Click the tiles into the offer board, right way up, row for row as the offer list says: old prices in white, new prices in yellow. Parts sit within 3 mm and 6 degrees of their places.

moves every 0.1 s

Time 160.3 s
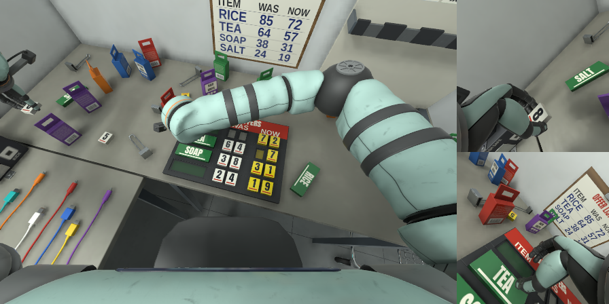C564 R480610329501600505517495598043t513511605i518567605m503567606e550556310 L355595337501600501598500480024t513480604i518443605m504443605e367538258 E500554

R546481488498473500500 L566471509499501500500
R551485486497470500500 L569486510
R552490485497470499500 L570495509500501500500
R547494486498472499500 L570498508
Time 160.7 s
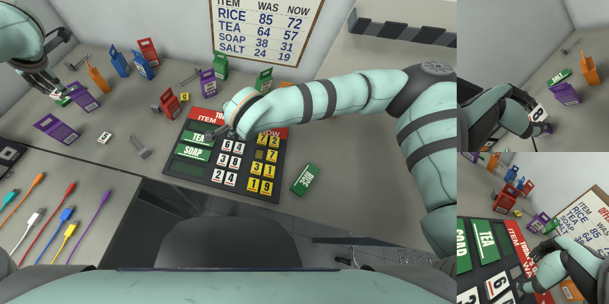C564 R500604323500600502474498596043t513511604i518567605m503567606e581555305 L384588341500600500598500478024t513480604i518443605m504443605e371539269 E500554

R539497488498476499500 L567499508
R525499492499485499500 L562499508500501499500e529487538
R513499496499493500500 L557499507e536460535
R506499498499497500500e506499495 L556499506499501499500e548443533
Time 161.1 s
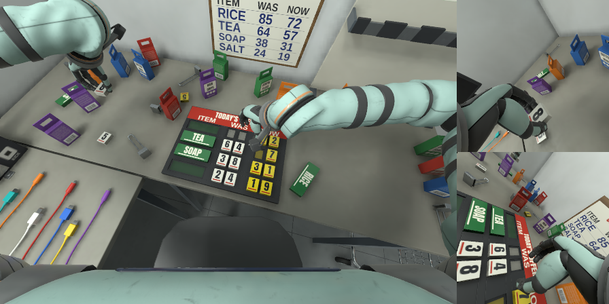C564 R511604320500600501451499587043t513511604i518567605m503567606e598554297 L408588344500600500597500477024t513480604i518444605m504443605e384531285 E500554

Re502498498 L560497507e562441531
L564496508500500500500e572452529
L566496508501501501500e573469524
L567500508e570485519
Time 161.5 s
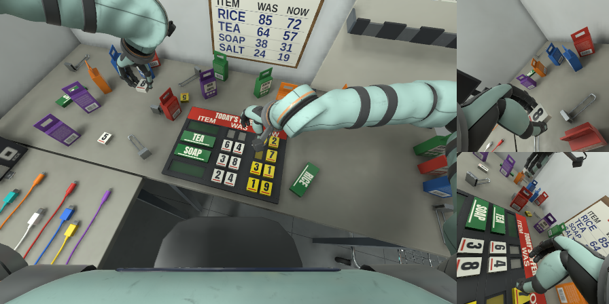C564 R512604320500600500450500587043t513511604i518567605m503567606e599554296 L439588349500600500597500476024t513480604i518444605m504443605e413510298 E500554

L567508508e570500517
L563519507e565514515
L556531506500501499500e558526513
L543534504
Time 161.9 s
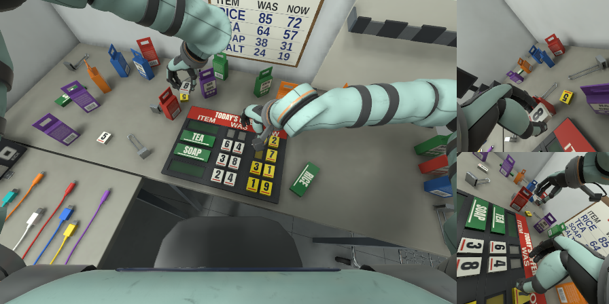C564 R512604320500600500450500587043t513511604i518567605m503567606e598554296 L467596353499600500597501476024t513480604i518444605m504443605e443514304 E500554

L525524501
L510513500
hold
hold
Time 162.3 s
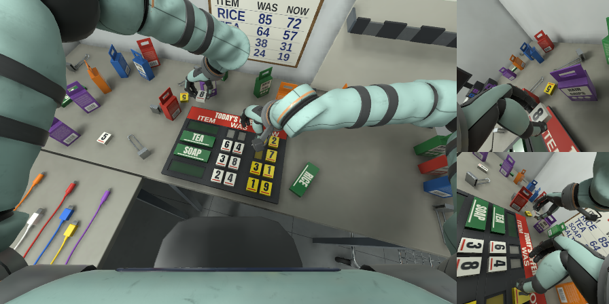C564 R512604320500600500450500587043t513511604i518567605m503567606e598554296 L475604354500600500597500476024t513480604i518444605m504443605e449521306 E500554

hold
hold
hold
hold
R498498499 L497499498
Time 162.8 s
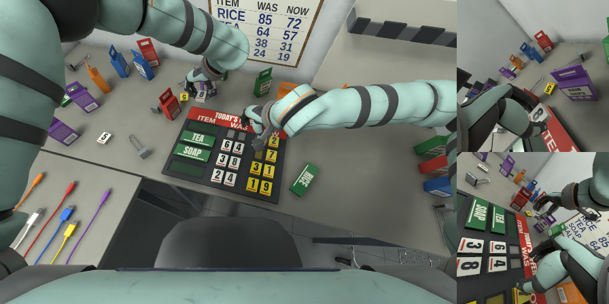C564 R512604320500600500450500587043t513511604i518567605m503567606e598554296 L474604353500600500597500475024t513480604i518444605m504443605e449521306 E500554

hold
R498499499 L498499499
hold
hold
hold
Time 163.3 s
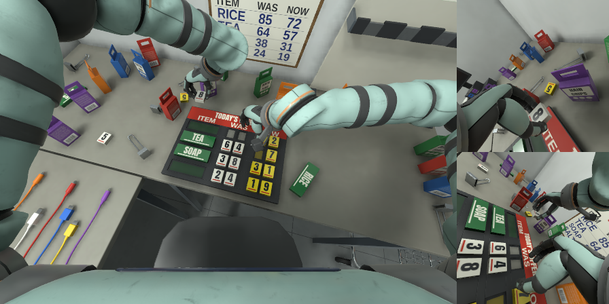C564 R512604320500600500450500587043t513511604i518567605m503567606e598554297 L474604353500600500597500475024t513480604i518444605m504443605e449521306 E500554

B496496500
B487487500
B476476501
B468468501
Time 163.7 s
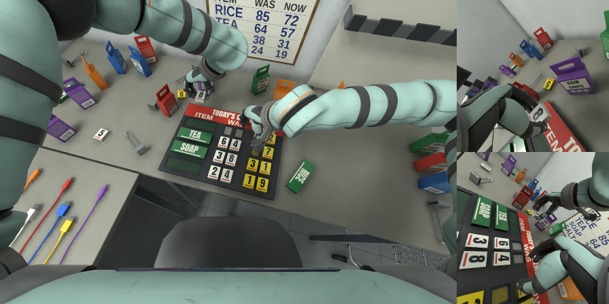C564 R513604318501600500450501587043t513511604i518567605m503567606e601554294 L475605352501600499597499475024t513480604i518444605m504443605e451520303 E500554

L506495494501501501500 B464464500
B464464500
L498500501 B468468500
B477477500
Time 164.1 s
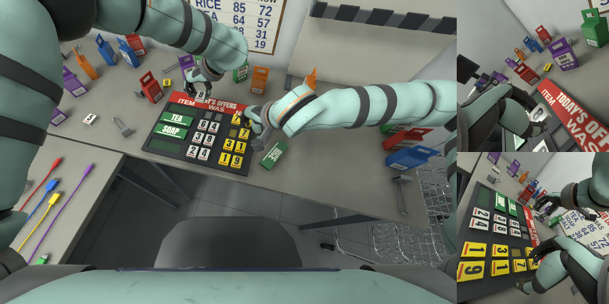C563 R511604320500600501450499587043t513511604i518567605m503567606e597554298 L473603354500600501597501475024t513480604i518444605m504443605e447521307 E500554

B488488500
hold
hold
hold
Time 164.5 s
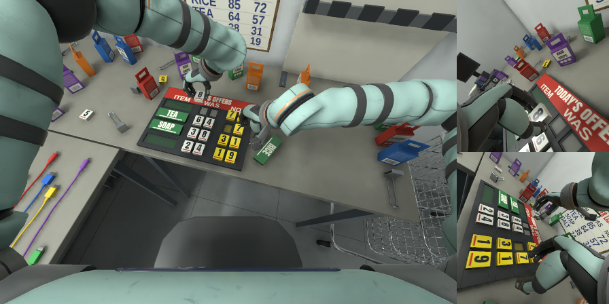C564 R511604320500600500450500587043t513511604i518567605m503567606e597554298 L473604354500600500597500475024t513480604i518444605m504443605e447521307 E500554

hold
hold
hold
hold
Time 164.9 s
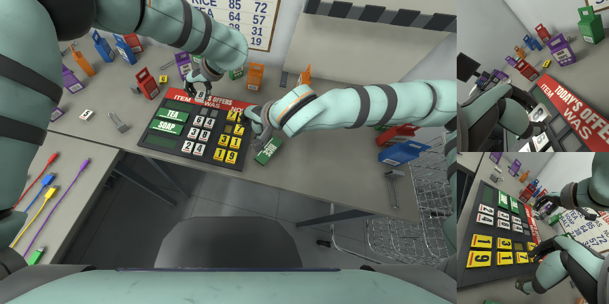C564 R512604320500600500450500587043t513511604i518567605m503567606e598554297 L474604353500600500597500475024t513480604i518444605m504443605e448520306 E500554

hold
R501499499500498500500t499497500i500503500m500504500 L498502500
R507498497500496500500t499494500i500506500m500507500 L499505499
R517498493500490500500 L501516498
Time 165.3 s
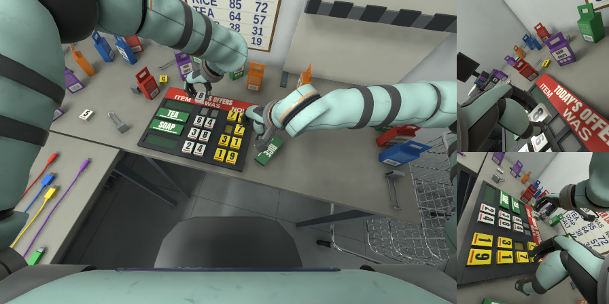C564 R513604319500600500448500586046t513510605i518569606m503569606e601554295 L474605353500600500597500475024t513480604i518444605m504443605e449521306 E500554

R526501491500484500500t500496500 L501526499
R530508491500482500500 L500524499
R528513491500483500500 L500516499
R519512494500488500500 L499506499
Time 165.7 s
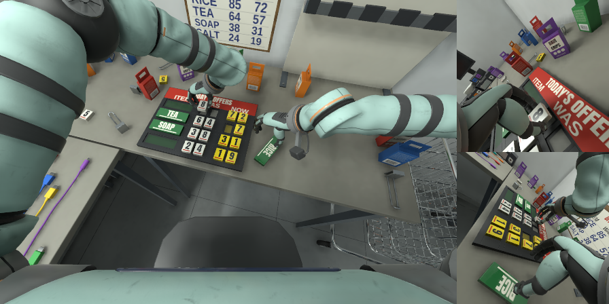C564 R526608316500600500428499569056t513505605i518573605m503574606e614551283 L474616354500600500597500475024t513480604i518444605m504443605e450529308 E500554

R509508496500494499500
R503503498500497499500 L498499499
R500500499
R499499499
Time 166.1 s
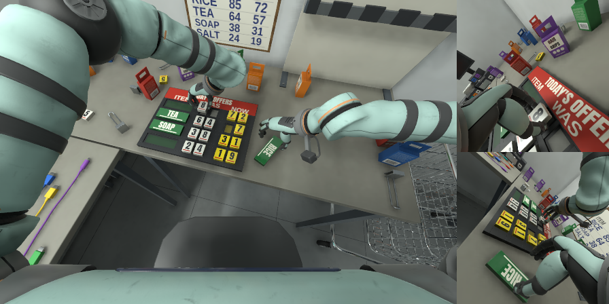C564 R528610315500600500424500564056t513505605i518573605m503574606e616551280 L474616354500600500597500475024t513480604i518444605m504443605e450529308 E500554

hold
hold
hold
R499508498t500505500i500496500m500495500 L499500498499500500500
R500518498 L499503498
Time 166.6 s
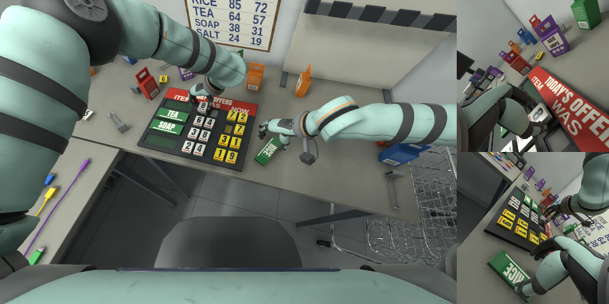C564 R529613315500600500424500565052t513507605i518571606m503571606e616552280 L474617353500600499597500475024t513480604i518444605m504443605e451530308 E500554

R500522499t500505500i500496500m500495500 L499505498
R500521498t500504500i500495500m500495500 L499504499500500499500
R500516498t500504500m500495500 L499503499
R499510499t500504500i500495500m500494500 L499503499
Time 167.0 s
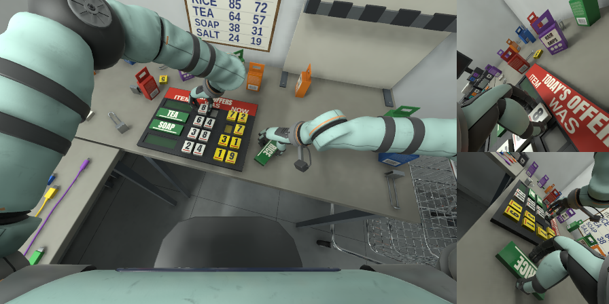C564 R529622315500600500424500564041t513512605i518566606m503565606e615559279 L474619353501600499597499475024t513480604i518444605m504443605e450531308 E500554

Rt500504500i500495500m500494500
Rt500504500i500495500m500494500 L499500498
Rt500499500i500494500m500499500
Ri500497500
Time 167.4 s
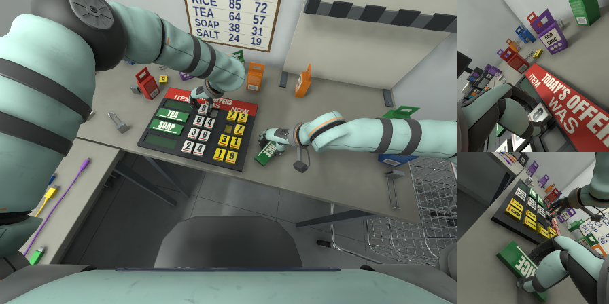C564 R529623315500600500424500565036t513512605i518561606m503561606e615560279 L474620353501600499597499475024t513480604i518444605m504443605e451532308 E500554

Rt500509499i500495499m500496499
R499499499t501519497i500491498m500493498
Rt502525494i500487496m500492497 Lt500483496i499510498m500507498
Lt500494499i499504499m500503499
Rt502524494i499486496m501491497 L499499499t500501500i500499500m500499500
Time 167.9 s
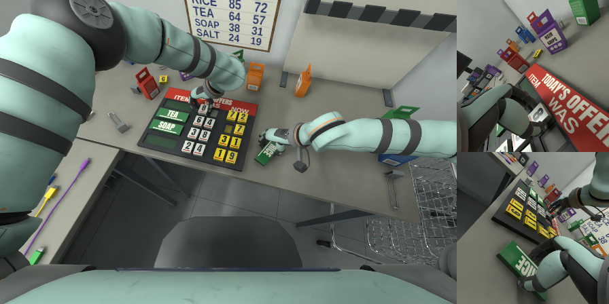C564 R529623315500600500424500565033t513515604i518560605m503560605e615560279 L474620353501600499597499475025t513481605i518443605m504443605e451532308 E500554

Lt500501500i500499500
R499498499 L499498498t500501500i500498500m500498500
L499497498t500502500i500497500m500497500
L499495499t500504500i500496500m500495500
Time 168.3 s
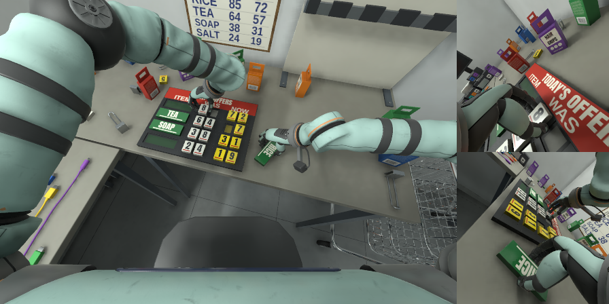C564 R529623315500600500424500565033t513515605i517560605m504560605e615560279 L474619353501600499597499475030t513483605i518441605m504441605e451532308 E500554

L499491499
L497488499500500501500t500501500
L488490502501500503500
L480495504502500505500
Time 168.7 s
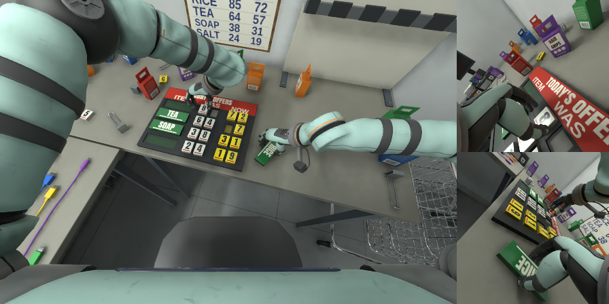C564 R529623315500600500424500565033t513515605i517560605m504560605e615560279 L472616354499600500597501475036t513486605i518438605m504437605e449529308 E500554

L485503503501500504500t500499500
L494508501
L499509499
L499512498
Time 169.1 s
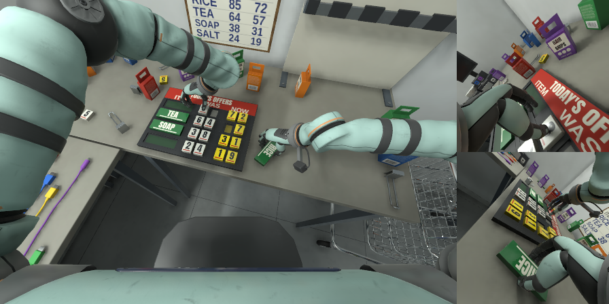C563 R529623315500600500424500565033t513515605i517560605m504560605e615560280 L468617356496600501597505475035t513485604i518438605m504437605e449530309 E500554

L498513499
hold
hold
hold
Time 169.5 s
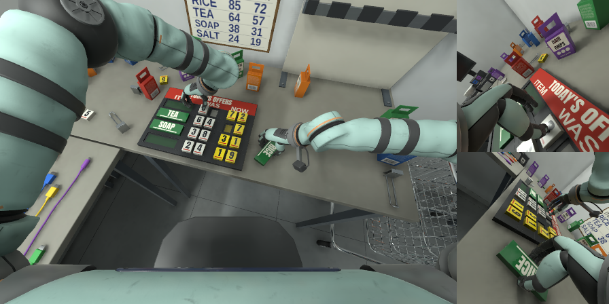C563 R529623316500600500424500565033t513515605i517560605m504560605e615560281 L468618356497600501597503474034t513484604i518438605m504437605e448531310 E500554

R498489502499498500500 L498502499t500501501
R496477503499494500500 L497493499
R493463505500485499500 L494486499
R489454507500475499500 L490480499
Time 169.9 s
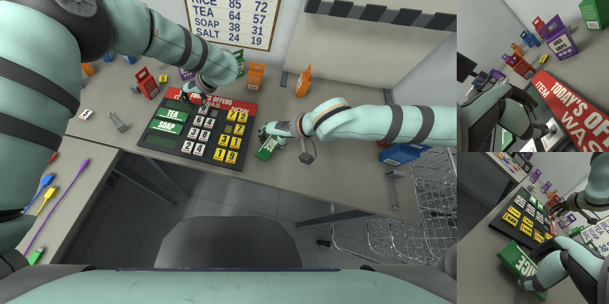C564 R528616316500600499419501559033t513515605i517560605m504560605e615552281 L468616355496600500597504475035t513485605i518438605m504437605e447528307 E500554

R486464509500468500500 L476470502
R484482511500464501500 L461462506500500500500
R483493513500462501500 L450460509500500499500
R482498513500461500500 L443460510500500498500
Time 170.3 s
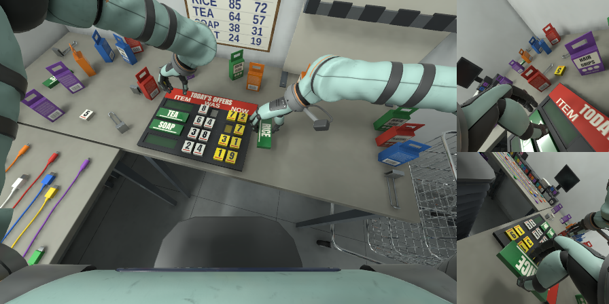C564 R521604322501600500400501505033t513515605i517560605m504560605e607547290 L452600358496600501597504474035t513485605i518438605m504437605e434516305 E500554

R483499513500461500500 L440459511
R484498512500462500500 L440460510499500499500
R485498510500466500500 L440469510499500499500
R488498508500472500500 L442481509500500499500
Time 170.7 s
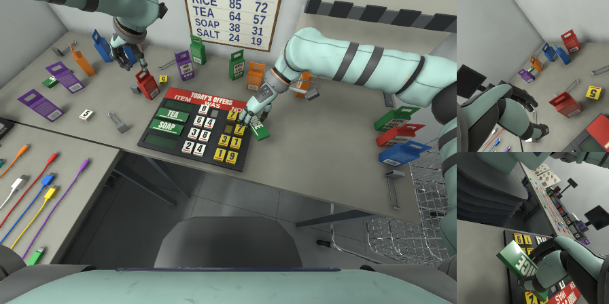C564 R515604328500600500413500450033t513515605i517560605m504560605e592553300 L426584363499600500597501474035t513485605i518438605m504437605e414509297 E500554

R492499505500482500500 L448490509500500499500
R496499502501491500500 L457496507
R500499500501496500500 L473498504
L487498501
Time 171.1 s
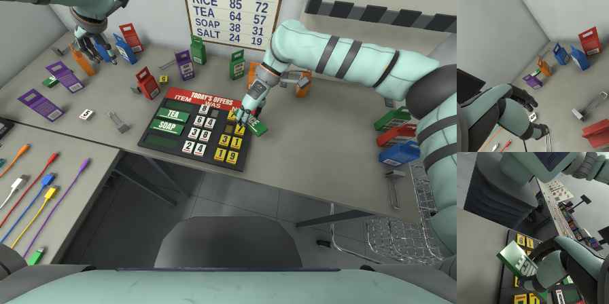C564 R512604329500600500424500435033t513515605i517560605m504560605e586553303 L407582366500600499597499474035t513485605i518438605m504437605e404512294 E500554

L496498500
L500499499
hold
hold
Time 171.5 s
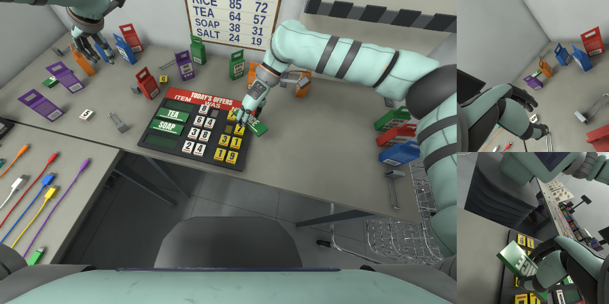C564 R512604329500600500424500435033t513515605i517560605m504560605e586553304 L405582367500600500597500474035t513485605i518438605m504437605e403512294 E500554

hold
hold
L502498498
R501498498 L503498498
L502498499
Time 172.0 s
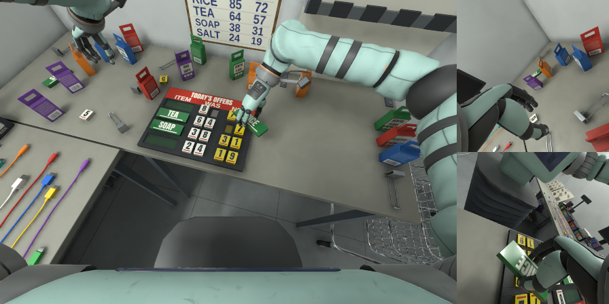C564 R513604329500600500424500435033t513515605i517560605m504560605e586553303 L406582366500600500597500474035t513485605i518438605m504437605e404512294 E500554

R501499499
hold
hold
B501502500
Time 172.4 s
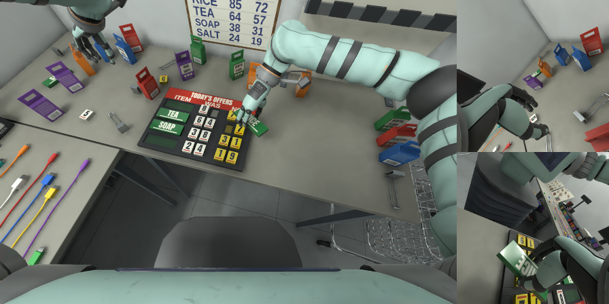C564 R513604329500600500424500435033t513515605i517560605m504560605e586553303 L406582367500600500597500474035t513485605i518438605m504437605e404512294 E500554

B504509500
B509520500
B514532500
B519542500
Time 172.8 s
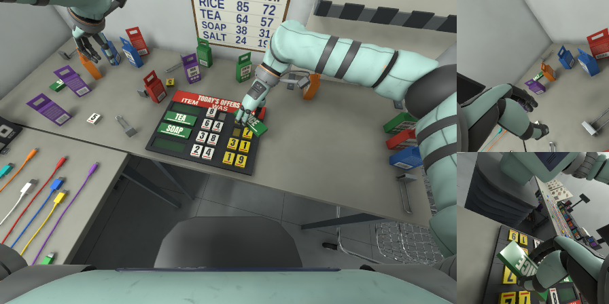C563 R512604330500600500424500435033t513515605i517560605m504560605e586554304 L405581367499600500597501474035t513485605i518438605m504437605e404512294 E500554

B522549500
B524554500
B525555500
B525554500
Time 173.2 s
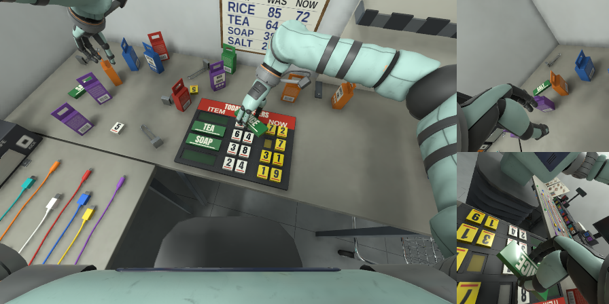C564 R513604329500600500424500435033t513515605i517560605m504560605e590553302 L406582367500600500597500474035t513485605i518438605m504437605e407512292 E500554

B522549500
B519542500
B515534500
B511524500
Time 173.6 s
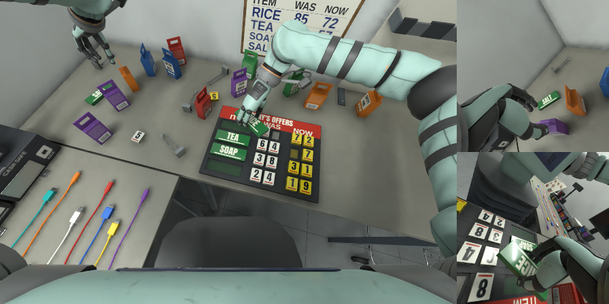C564 R514604329501600500424501435033t513515605i517560605m504560605e590553302 L407583366500600500597500474035t513485605i518438605m504437605e407512292 E500554

B505511500
hold
hold
R502498498
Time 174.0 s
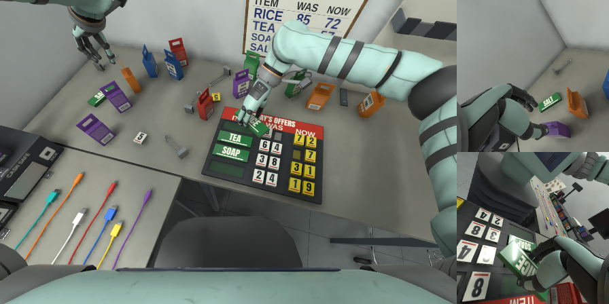C564 R513604329500600500424500435033t513515605i517560605m504560605e586553304 L406581366500600500597500474035t513485605i518438605m504437605e403512294 E500554

hold
hold
hold
hold
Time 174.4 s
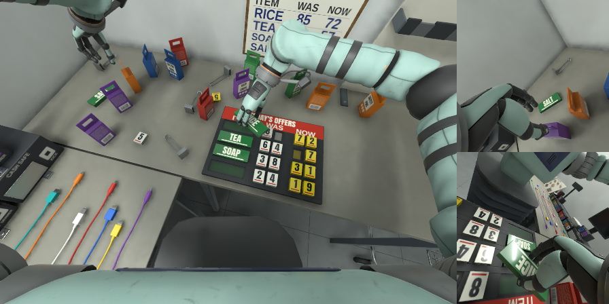C564 R513604329500600500424500435033t513515605i517560605m504560605e587553303 L406582367500600500597500474035t513485605i518438605m504437605e404512294 E500554

hold
hold
L497498499500501500500i499499500
R499499500500498500500 L491501500500502500500t500506500i499493500m500494500
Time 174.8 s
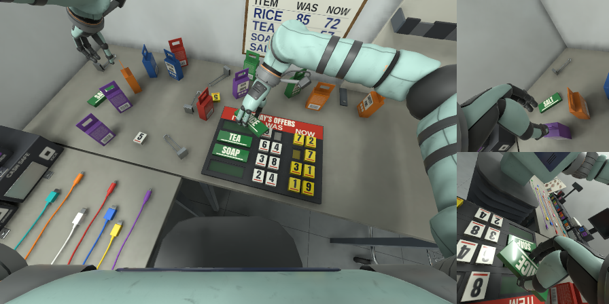C564 R513604329500600500424500434033t513515605i517560605m504560605e586553304 L405582367500600500596500473036t513485605i518437605m504436605e403512294 E500554

R496499502500491500500 L478509501500505500500t500510500i500489500m500490500
R492500505500482500500 L466518502500507500500
R487507508500473500500 L456531504501510500500i500495500
R485514510500468500500 L450542504501511500500
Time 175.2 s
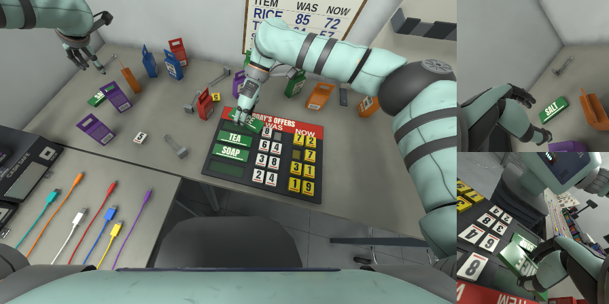C564 R508607333500600500449499414033t513515605i517560605m504560605e575555307 L389593369500600500592500461055t512494605i518427605m504427605e396519291 E500554

R487519509501471500500 L452545504500510500500
R491522506501478500500 L461540503501509500500
R496517503501488500500 L476527500501506500500
R501509500501496500500 L489513499501503500500
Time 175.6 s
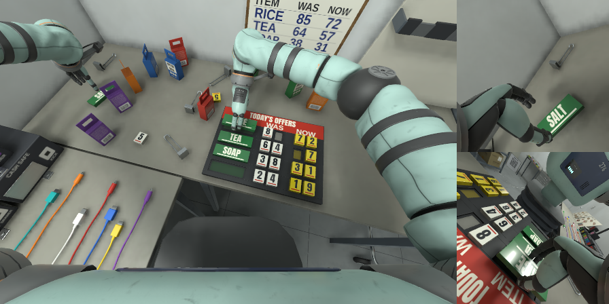C564 R505615335500600500474500403033t513515605i517560605m504560605e560559309 L375609370500600499587499451056t513495605i518427605m504427605e390531290 E500554

L497504499
hold
hold
R500499499
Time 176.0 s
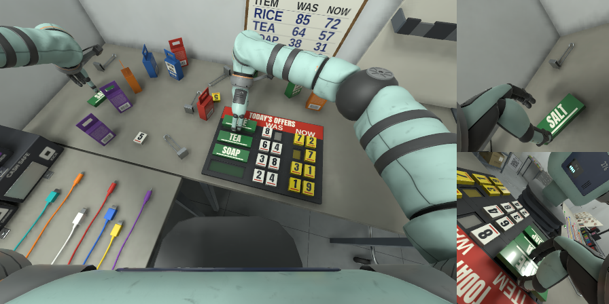C564 R505616335500600500474500403033t513515605i517560605m504560605e559560309 L373610370500600500587500451056t513495605i518427605m504427605e390532291 E500554

L501500499t500499500i500503500m500503500
R500501498500499499500 L501508498t500497500i500505500m500505500
R499503497500498499500 L501516498i500505500m500505500e507510507
R499504497t503524494m499491498 L501521498t500497500i500505500m500505500
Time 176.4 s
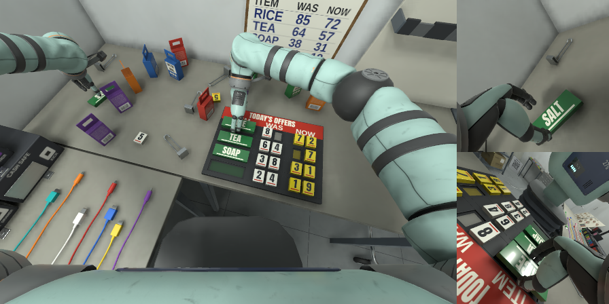C564 R505617335501600500476500403033t513515605i517560605m504560605e558560309 L373615370500600500587500451050t513493605i518431605m504431605e391534292 E500554

R501505498501499500500 L501521498500501500500t500497500i500505500m500505500
R501505499 L501516498t500497500i500505500m500505500
R501503499500500500500 L501509499t500497500i500505500m500505500
L501503498t500496500i500505500m500505500
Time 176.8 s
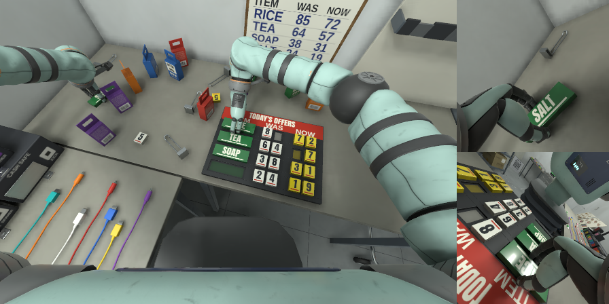C564 R505620335501600500477500403032t514515605i517560605m502560605e557562309 L373623370500600500587499450039t513489605i518437605m504438605e392539294 E500554

R501501498 Lt500496500i500505500m500505500
L501498499t500496500i500505500m500505500
Rt501524493m501493498 Lt500499500i500501500m500501500
Lt501490499i500504499m500502499
Lt501482496i500509497m500504498
Rt500518496i500490498m501495499 Lt502476494i500513496m500507497
Rt500506500i500496500m500498500 Lt501478495
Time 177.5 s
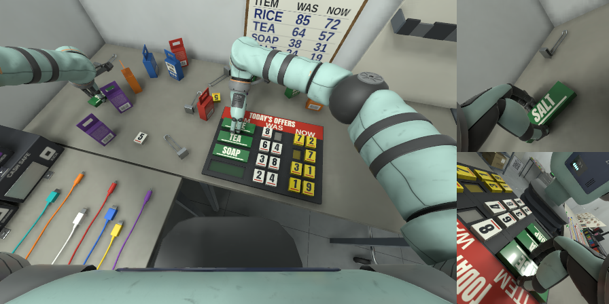C564 R505620335501600500477500403032t514515604i517560605m502559605e557562309 L373623370500600500587500450033t513486604i518441605m504440605e392540294 E500554

Rt500499500i500501500m500501500 Lt501478494i499515496m500509497
R501500498t500499500i500501500m500502500 Lt501478495
R501499499t500499500i500502500m500503500
R501498499t500499500i500503500m500504501
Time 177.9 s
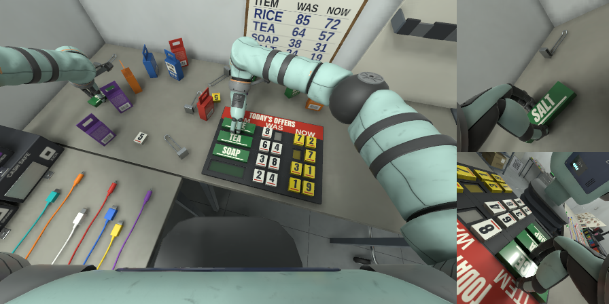C564 R505620335501600500476500403036t514512605i518562605m502560605e557562309 L373623370500600500587500450033t513486604i517441605m504441605e392540294 E500554

R501496498t500496500i500506500m500508501
R501492498t499498500m500509500
R501488496500500500500t499500500i500503500m501509500
R498490486497500501500m501504500
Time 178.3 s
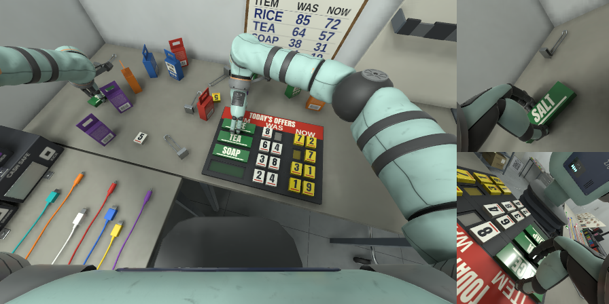C564 R505617335501600500477500403045t513510605i518567605m503568605e558560309 L373623370500600500587500450033t513486604i517441605m504441605e392539293 E500554

R496496477494500501500m501499500
R497503483496500501500t500501500
R500508493
R501509498
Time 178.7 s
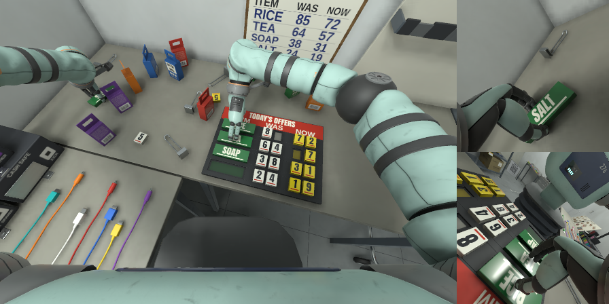C564 R503617329500600496477496403045t513510605i518567606m504568605e560562309 L373623370500600500587500450033t513486604i517441605m504441605e392539294 E500554

R501512499499500500500
R502512499t499502500
hold
hold
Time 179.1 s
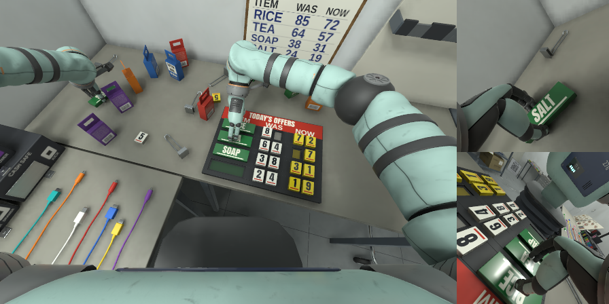C563 R503618330500600497477497403045t514510604i518567606m504568605e560562310 L373623371500600500587500450033t513486604i517441605m504441605e392540295 E500554

R502511499t498503501
R502509499t498499501i500503500m500503500 L501497500
R502501498t497495501i500507500m500507500 L501489500
R502493499t497493501m500506500 L502478500
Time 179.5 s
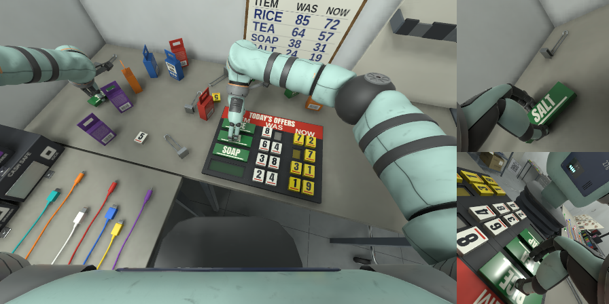C563 R503617329500600497477497403047t513510604i518570606m504570605e560562309 L373622370500600500587500450033t513486604i517441605m504441605e392539294 E500554

R501486501497503501500t497493501 L505460497
R500480501499507501500t500497500e503487503 L510446492
R498471505500516501500e508487502 L525440482500503500500
R496463511500526500500t502501499e512490500 L540443474500505500500
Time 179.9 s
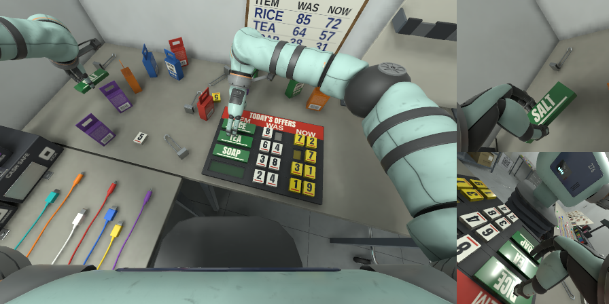C564 R502609330499600495464495407057t511504605i518574606m504574605e564557309 L379601366500600500586500449033t513486604i517441605m504441605e388525286 E500554

R494459517500534500500 L552457468499507500500e496467481
R492459520501539500500 L559474464499509500500e500474486
R492462521501541500500 L561487463499511500500
R492467521501542500500 L561495463499513500500
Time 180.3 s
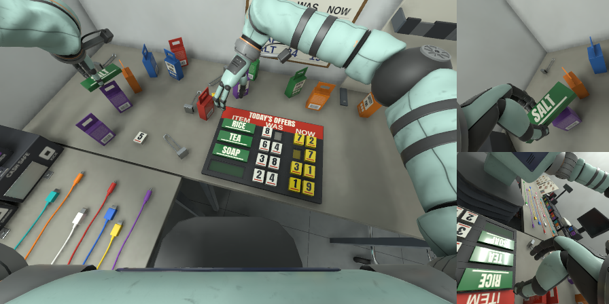C564 R498592339498600497419496441056t513505604i518574606m504574605e571549309 L403588352500600501578501437033t513486604i517441605m504441605e386512278 E500554

R492479521501542500500 L561499462499515500500
R492490521501541500500 L561499462499516499500
R492496521501541500500e507486498 L562499462499517499500
R491499520501542500500e503481499 L562499462499519500500
